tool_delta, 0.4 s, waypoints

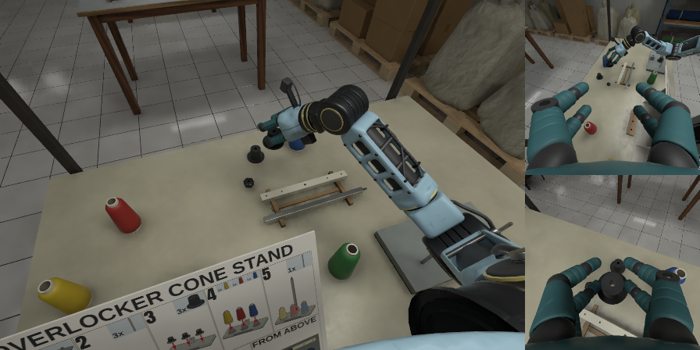R 24 421 489, -52 65 54, 72 1 69, 28, tips 19 -22 131, 19 22 131, -19 23 131, -19 -23 131. L -293 165 194, 67 49 55, 62 3 -79, 62, tips 19 39 131, 19 -39 131, -19 -39 131, -19 39 131. Base. Camera 603, 0 78 63, 100 0 0

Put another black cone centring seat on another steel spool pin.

R427557416479499518501t500499499i500500500m500496499r500505500 L500501500500500500501t500500500i500499501m500499501r500501501 B500500500
